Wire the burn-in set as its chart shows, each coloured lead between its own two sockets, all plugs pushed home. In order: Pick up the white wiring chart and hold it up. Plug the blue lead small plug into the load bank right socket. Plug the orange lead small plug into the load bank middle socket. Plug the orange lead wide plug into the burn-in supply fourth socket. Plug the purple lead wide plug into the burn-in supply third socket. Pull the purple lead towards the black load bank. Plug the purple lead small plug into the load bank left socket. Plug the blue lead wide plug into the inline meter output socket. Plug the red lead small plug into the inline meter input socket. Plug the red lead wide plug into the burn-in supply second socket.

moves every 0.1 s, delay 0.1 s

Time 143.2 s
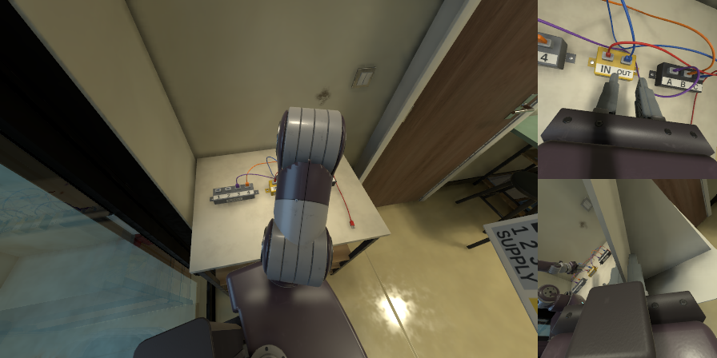C552 R646601217511522597584550479007e587550180 L520649368501581558597486518029e514542302 E570552

L548495480484508491500
L550498480483509492500
L552499479483510493500
L552498478482510494500
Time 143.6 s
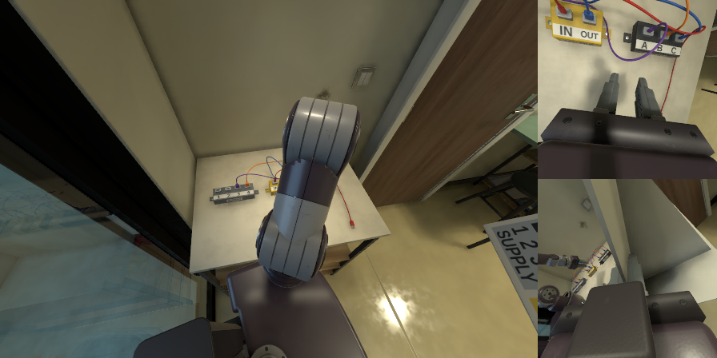C552 R646600217511522597584550479007e587549180 L541647359517592536597478510029e516538300 E570552

L551498476480510496500
L550499476479510498500
L547500478478510500500
L543504479477508501500
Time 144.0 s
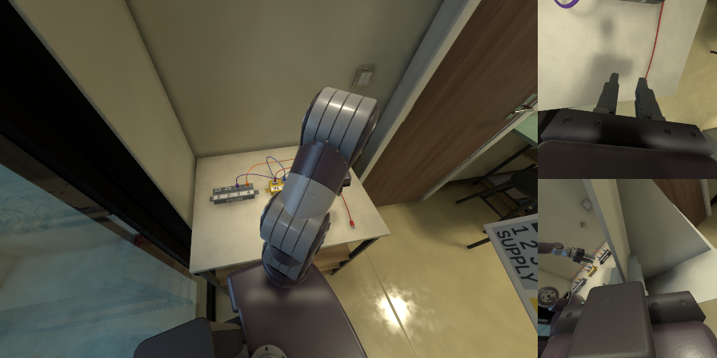C552 R646601217511522597584550479007e587549180 L563647349523597505597477503029e524538306 E570552

L538509480477506503500
L530518482476504506500
L522526485475502508500
L517530487476501508500
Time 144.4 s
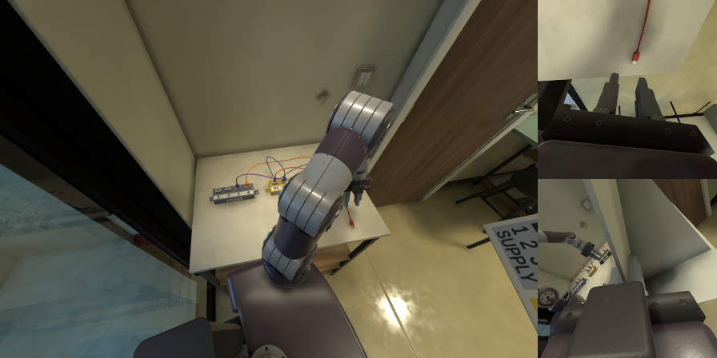C552 R646601217511522597584550479007e587549180 L579653340514594470599486502029e538547319 E570552

L514531488478501508500
L511527491484501507500
L508521494490501504500
L504511496495501502500
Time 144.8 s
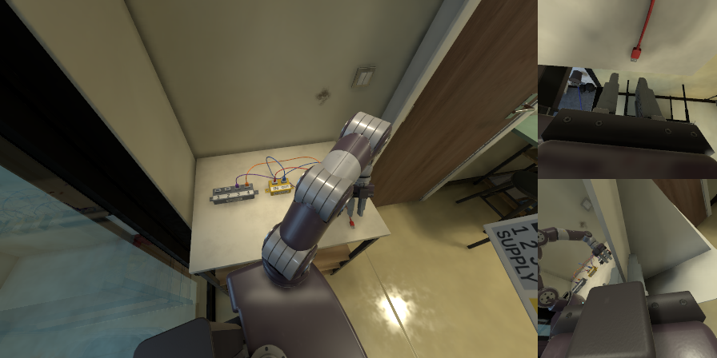C552 R646601216511522597584550479007e586549179 L585666336502583444600499502029e552565333 E570552

hold
L499500499
hold
L500501500
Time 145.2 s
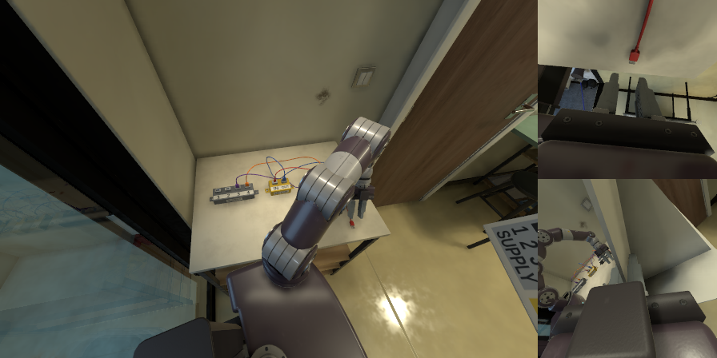C552 R646601216511522597584550479007e586549180 L586668335501581442600500501029e554570335 E570552

L501508499496499499500
L501516497492499499500
L502520497491500499500
L502519497492500499500
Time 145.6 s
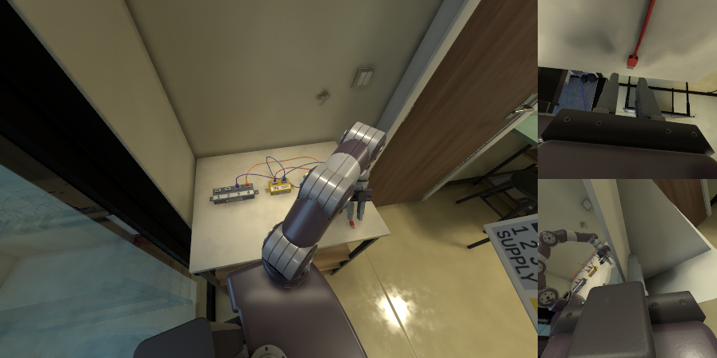C552 R646601216511522597584550479007e586549180 L587673334501576435600500502029e555575338 E570552

L501514498494499499500
L499510499497500500500
L499507499499500500500
L500505499
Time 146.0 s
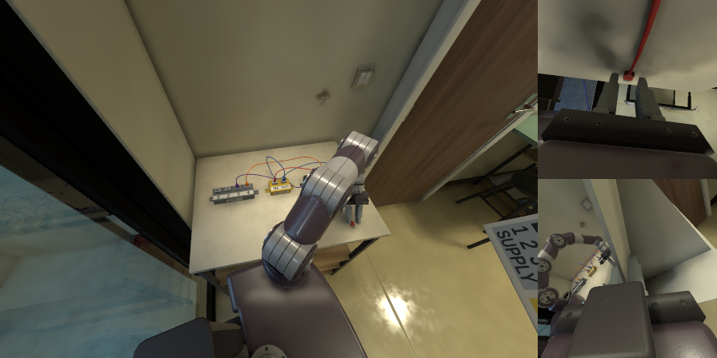C552 R646601216511522597584550479007e586549180 L587679334501571429600500502029e557585341 E570552

L499503500
hold
hold
hold
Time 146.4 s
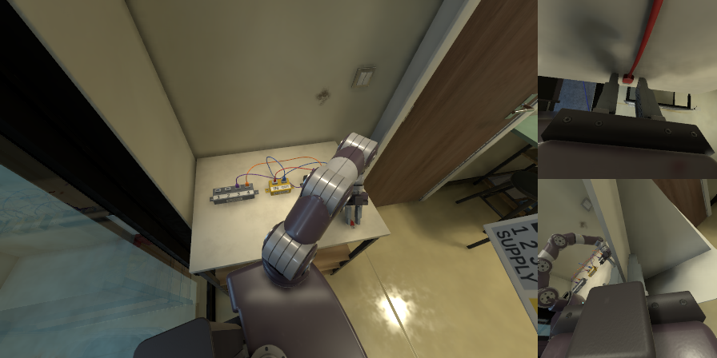C552 R646601217511522597584550479007e587549180 L587680334502571429600499502029e557586342 E570552

L499500499
L499500499500500500471
hold
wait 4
L497490500501500500500
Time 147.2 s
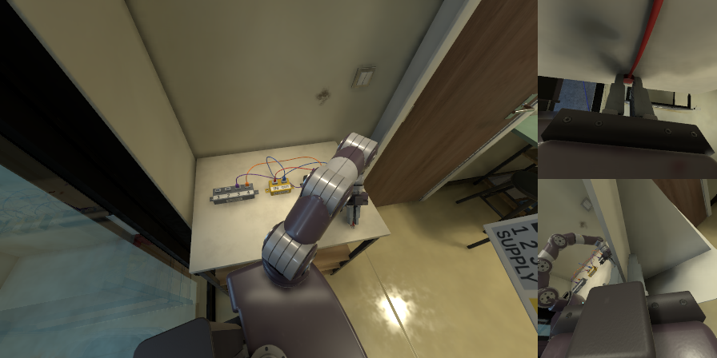C552 R646601216511522597584550479007e587549180 L587680334502571429600499502014e557586342 E570552

L495478502502499499500
L493468504503499496500
L492461505504500494500
L492457506506500492500
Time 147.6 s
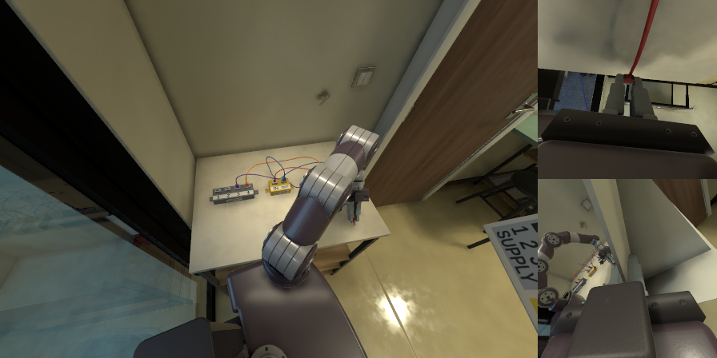C552 R646601216511522597584550479007e586549180 L586672335505573432600496503014e554578340 E570552

L493457507507499491500
L493457508507498491500
L493456508508497491500
L493457508508497491500
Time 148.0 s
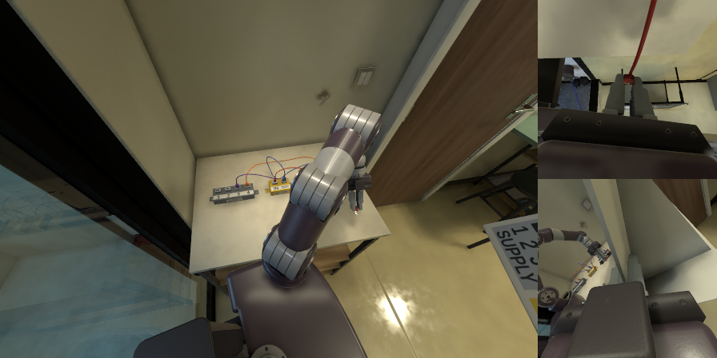C552 R646601217511522597584550479007e586549180 L583653338517578440598482504014e544560333 E570552

L491458509508497491500
L484463511508496491500
L476469514508496492500
L467476518509495493500
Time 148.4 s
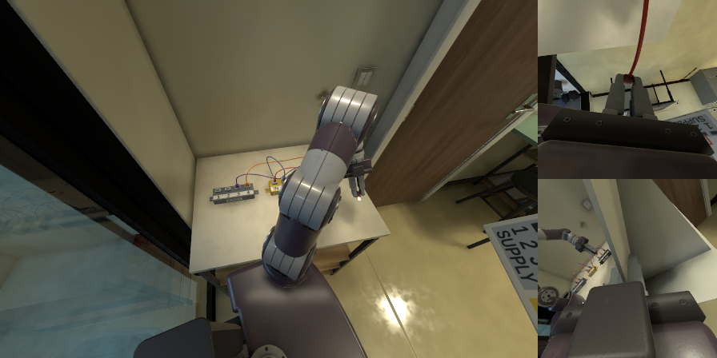C552 R646601217511522597584550479007e587549180 L578635343531582452594468507014e532546323 E570552

L459482522509494494500
L455485523509494495500
L454486524510494496500
L454487524510493498500
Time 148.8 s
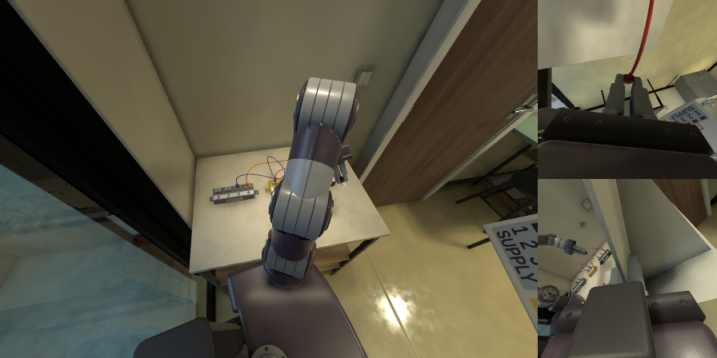C552 R646600217511522597584550479007e587549180 L562626352544584468590457510014e520539317 E570552

L453487524510493499500
L452487524511493500500
L452486524511493501500
L452486524511493502500
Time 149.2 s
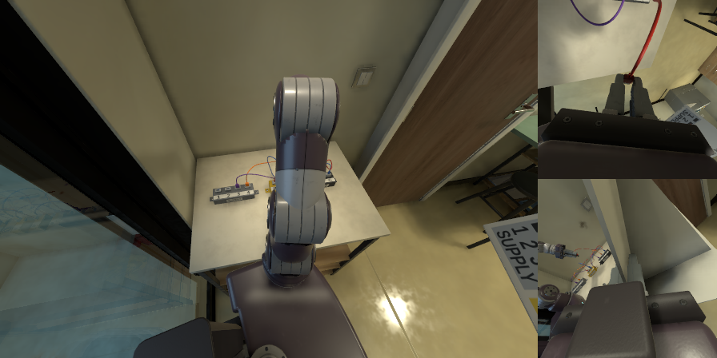C552 R646601217511522597584550479007e587550180 L541621363549586487587452513014e511536311 E570552

L451487525511493503500
L451487525510493504500
L451487525510493505500
L451488524511494505500
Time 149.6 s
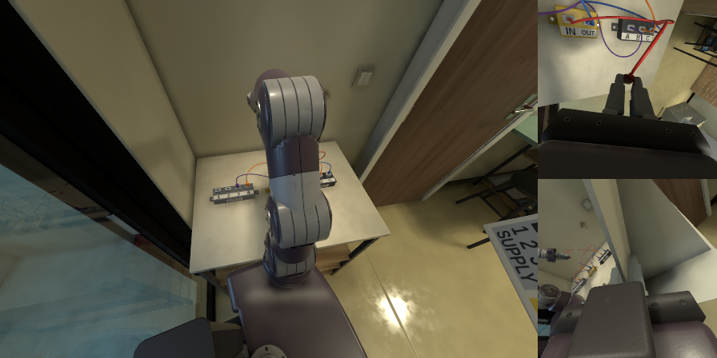C552 R646600217511522597584550479007e587550180 L520615374547588506587453514014e506535309 E570552

L451492521511494506500
L451501514511494506500
L453511507510495506500
L454521500510495507500
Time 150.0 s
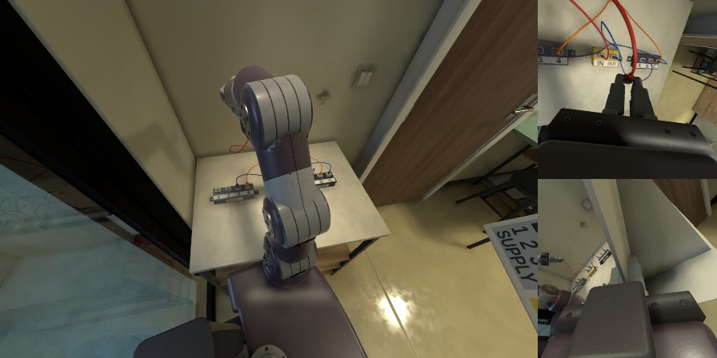C552 R646600217511522597584550479007e587549180 L499612382539589524589457515014e501536309 E570552

L455528495511495508500
L455530492511495508500
L455530492510495508500
L456531492510495508500
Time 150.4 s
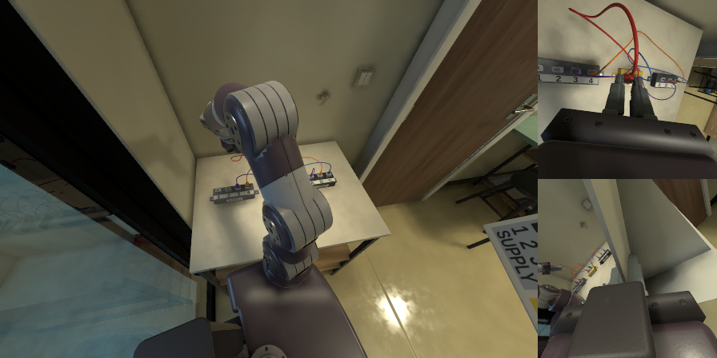C552 R646600217511522597584550479007e587549180 L479623381528587541592463515014e495538308 E570552

L458531492510496508500
L464530492510496508500
L472530492511496508500
L483529492511497509500
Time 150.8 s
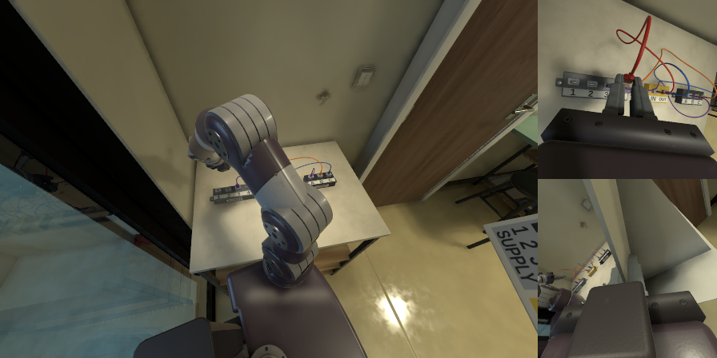C552 R646600217511522597584550479007e587549180 L461636378516582555594471516014e488544308 E570552

L491529492510497509500
L494529492510497508500
L495528492510497508500e496523496
L496527492510497508500
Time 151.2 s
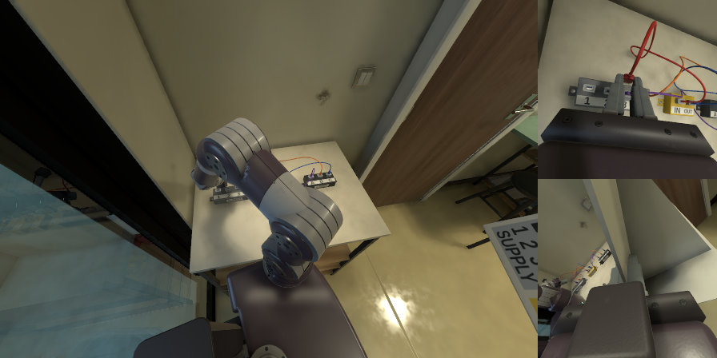C552 R646600217511522597584550479007e587549180 L455649375504573568597480516014e486553306 E570552

L497526493509498507500e491522500
L497522494507499506500
L497517495505499504500
L499509497
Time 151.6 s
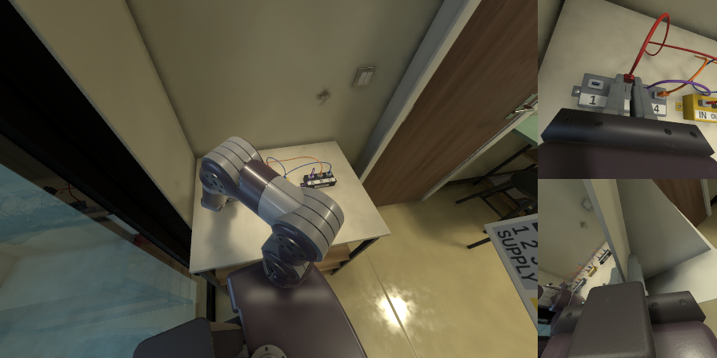C552 R646600217511522597584550479007e587549180 L454660371494564577598488517014e483563307 E570552

hold
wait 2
L500500500
hold
L501501500
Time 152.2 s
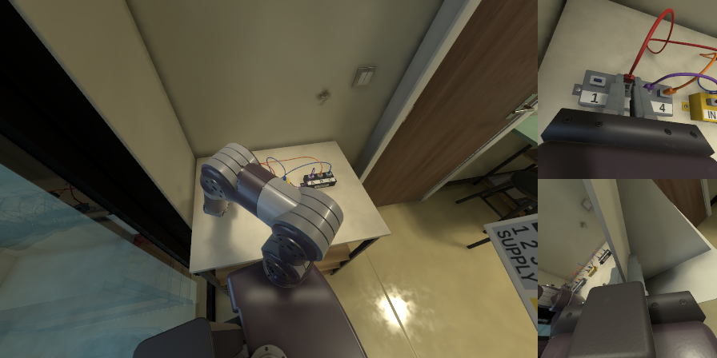C552 R646600217511522597584550479007e587549180 L454662371493562578598490517014e482565307 E570552

hold
hold
L500499500
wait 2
L499501500502499501500
L497503500503498502500
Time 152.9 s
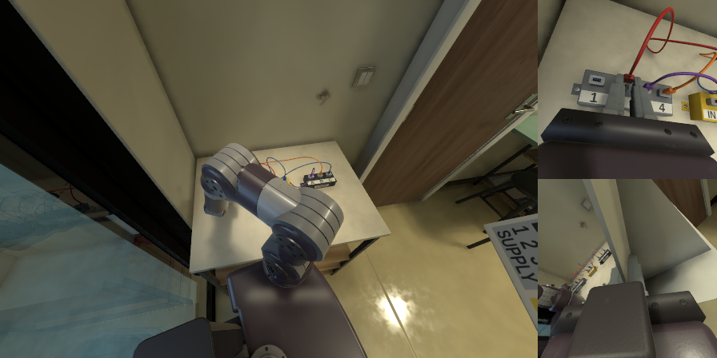C552 R646600217511522597584550479007e587549180 L454663371493562578598490517014e482565307 E570552

L498504500
L499504500501500500500
L500505500
L500505500
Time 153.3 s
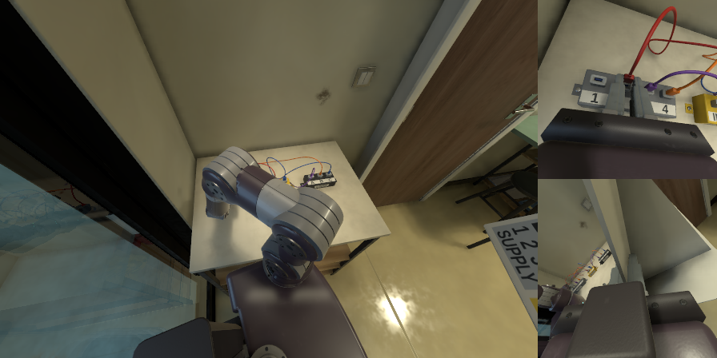C552 R646600217511522597584550479007e587549180 L453664371491560580598491518014e482568307 E570552

L500500500
hold
hold
hold
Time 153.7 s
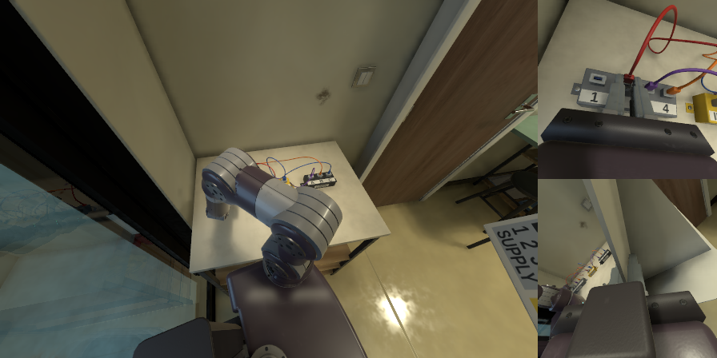C552 R646600217511522597584550479007e587549180 L453665371491559580598490518014e481568307 E570552

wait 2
L499501499
L499502499
L500502498
R499499500 L500502497
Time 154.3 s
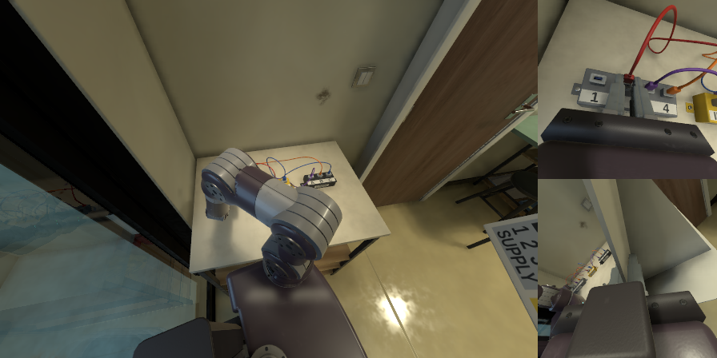C552 R646600217511522597584550479007e587549180 L453665371491559580598490518014e481568307 E570552

L500502496
L500502496
L498502497497499500500
L496501498494499500500
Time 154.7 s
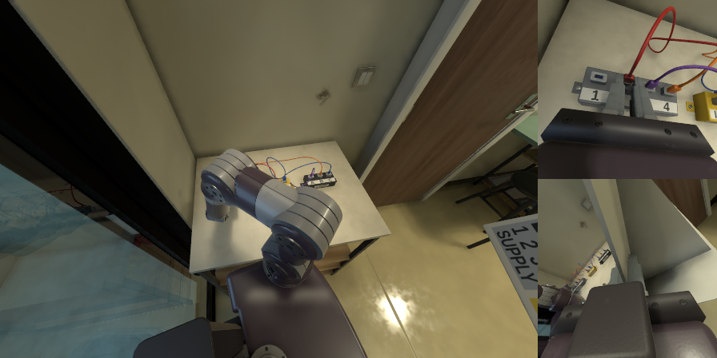C552 R646600217511522597584550479007e587549180 L453665369491558581598490518014e481568306 E570552

L495501500492500501500
L496501502492500504500
L497501503494499506500
L499502503497499507500
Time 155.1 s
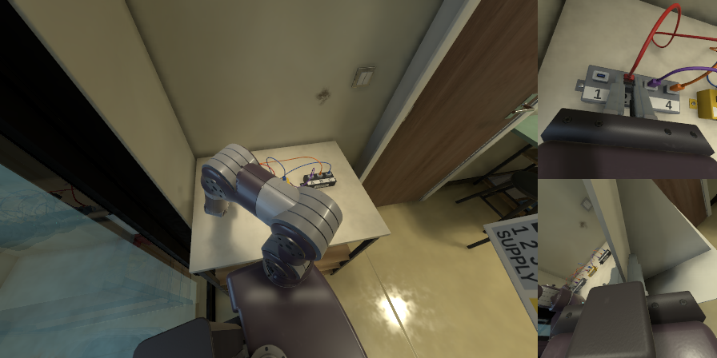C552 R646600217511522597584550479007e587549180 L453665370490566574598494518014e482566307 E570552

L500504503
L500505503
hold
hold
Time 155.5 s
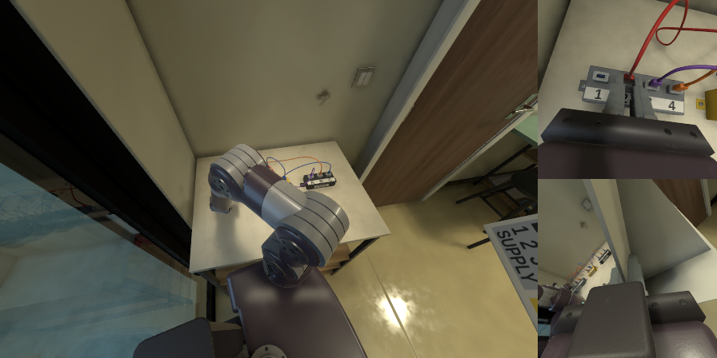C552 R646600217511522597584550479007e587549180 L453666370485567572598501519015e485566308 E570552

hold
L500506502
L500508501
L499510501
L499512502
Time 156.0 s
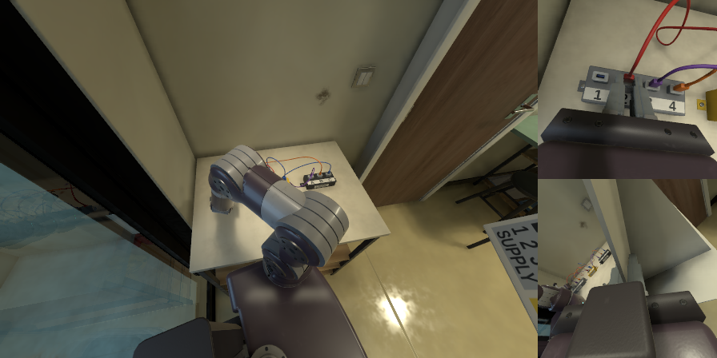C552 R646600217511522597584550480007e587549181 L453667371485566573598501519014e485567308 E570552

Re501502499 L500512502e494504507
L500509501e495501506
L500509501e497502505
Le498503503
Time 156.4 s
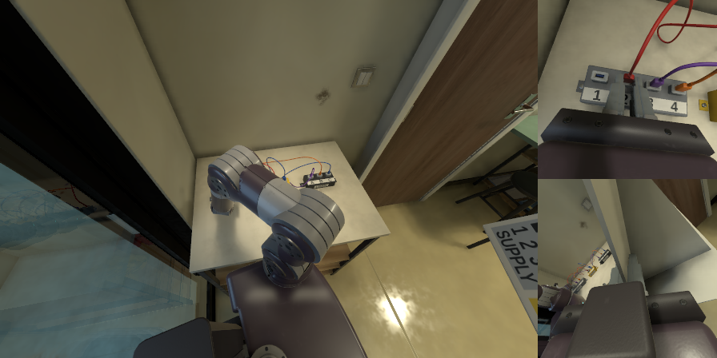C552 R646601217511522597584550480007e587550181 L453668371485566574598501519014e483568309 E570552

hold
hold
L500504501499500500500
L500500501500500500510
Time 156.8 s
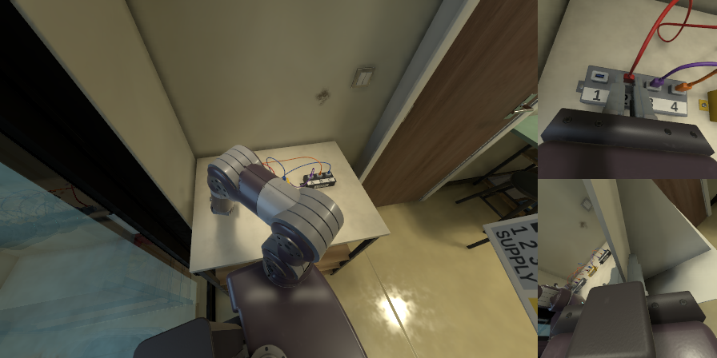C552 R646601217511522597584550480007e587550181 L453668371485566574598501519014e483568309 E570552

L500499500500500500504
L500498500
L502493494
L503487488500500500510
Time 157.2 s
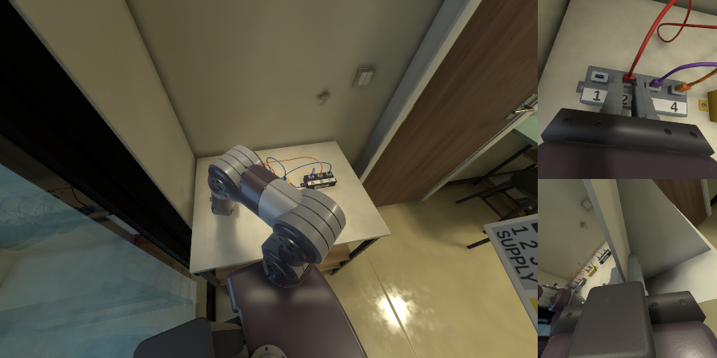C552 R646600217511522597584550479007e587550180 L453668370485565574598501519018e484568308 E570552

Re501502499 L505480484500501500500e503479490
L509474484500503499500
L516470488500506499500
L524467492500509500500
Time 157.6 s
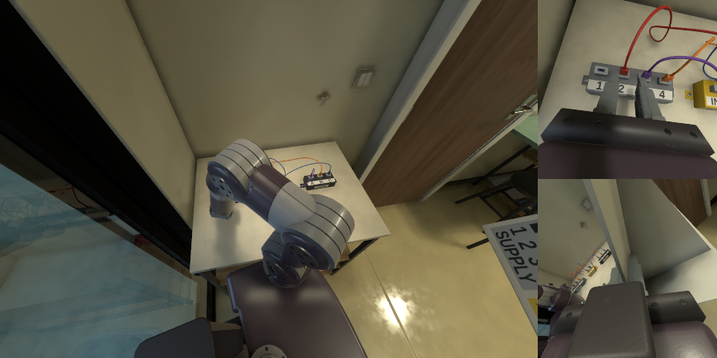C552 R646601217511522597584550479007e587551180 L457658363487565574599501516028e487560303 E570552

L530463497500510500500
L534462500500510499500
L535462502500510499500
L533464502500509499500
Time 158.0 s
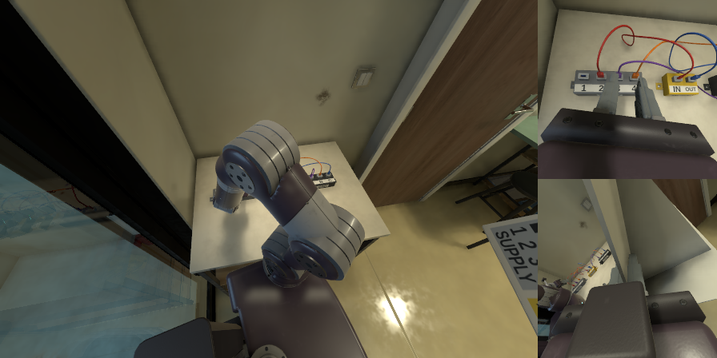C552 R646601217511522597584550479007e587551180 L470642362497566575600502503028e496546297 E570552

L527470502500507499500
L520478501500505499500
L511488501
hold
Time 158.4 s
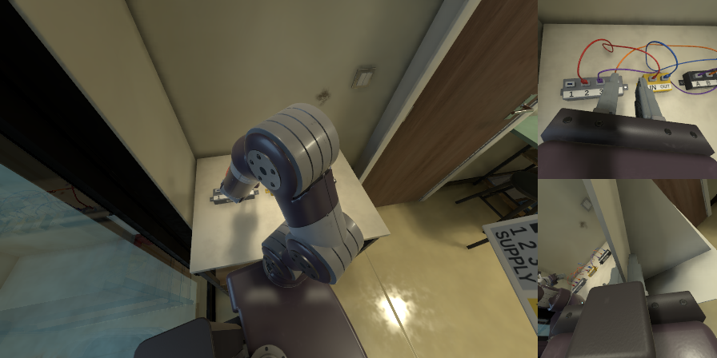C552 R646601217511522597584550479007e587551180 L481630362503566575600501495028e506536291 E570552

hold
L500500500500501500500
hold
B500500501
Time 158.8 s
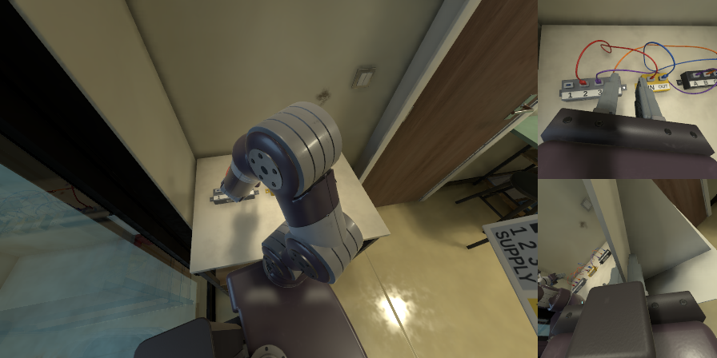C552 R646601217511522597584550479007e587551180 L482630362504566575600501494028e506535290 E570552

B501497508
B503492521
B505486536
B506481549
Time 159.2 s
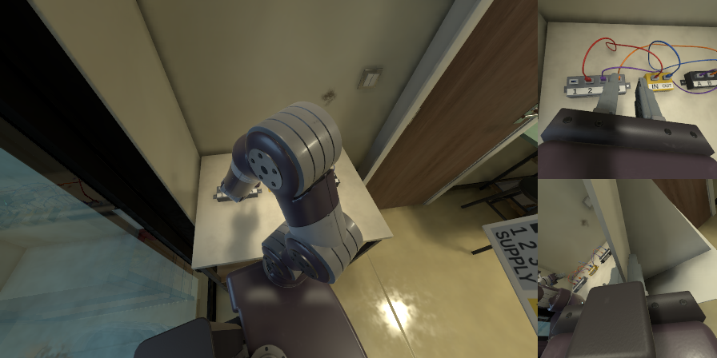C552 R646601216511522597584550479007e586550179 L482630362504566575600501494028e507535291 E570552

B508478559
B510476566
B510475569
B509475569
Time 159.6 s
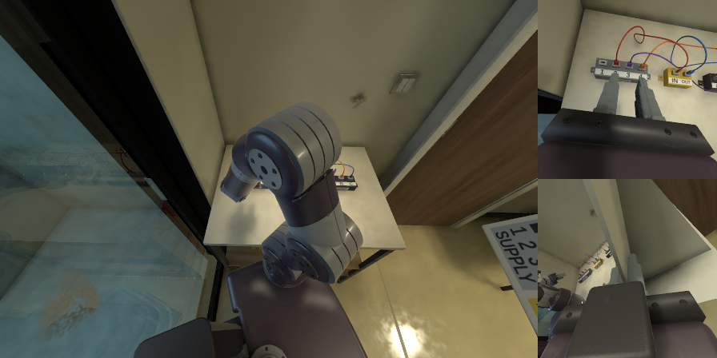C552 R646601217511522597584550479007e585551180 L482630363504566575600501494028e507535292 E570552

B509476564
B508479556
B506483546
B504488533
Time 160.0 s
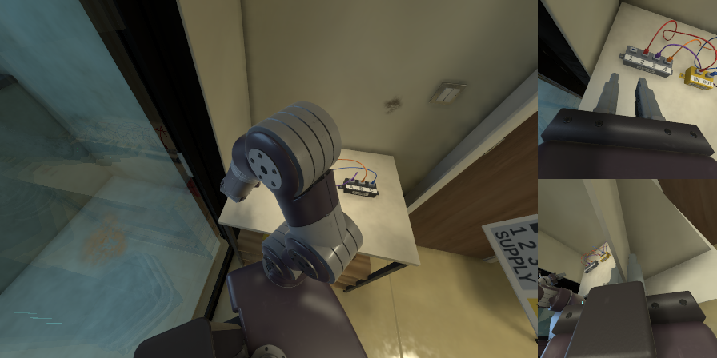C552 R646601217510522597584550480007e585551180 L482630363504566575600501494028e506535292 E570552

B502494517
B502498508
B503497513
L499500501 B506495525
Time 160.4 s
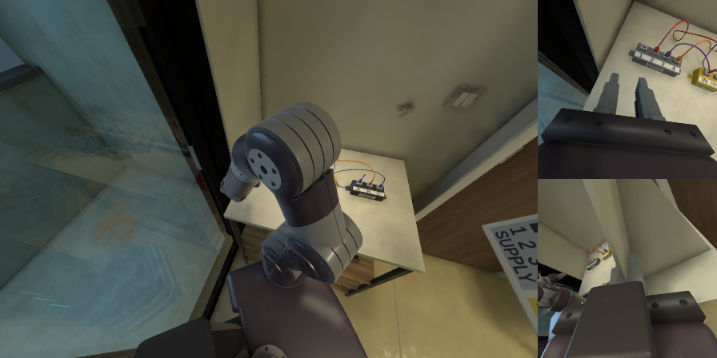C552 R646601217511522597584550479007e587551180 L482630363504566575600501494028e506535291 E570552

B510493538
B514490550
B516488559
B518488566
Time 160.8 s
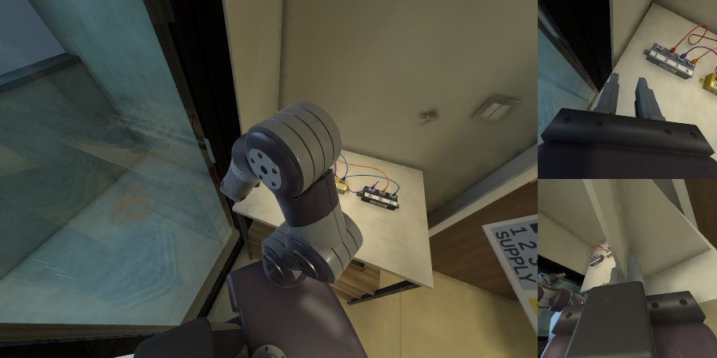C552 R646601217511522597584550479007e585551179 L482630363504566575600501494028e507535291 E570552

B519487571
B519487572
B519487571
B518488567
